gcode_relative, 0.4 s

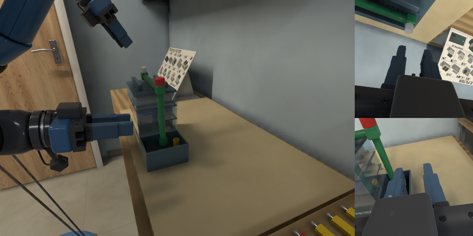R 392 -71 181, 99 0 -12, 0 -100 0, 30. L 438 176 331, 56 16 -82, -26 96 1, 26. Base. Camera 373 -419 347, 33 85 -42, 93 -37 -2

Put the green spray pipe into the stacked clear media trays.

T1 G91 G1 X0.0 Y0.0 Z0.0 A0.0 B0.0 C0.0 S69.7
T2 G91 G1 X-0.1 Y-0.2 Z0.5 A0.0 B0.0 C0.0 S65.6
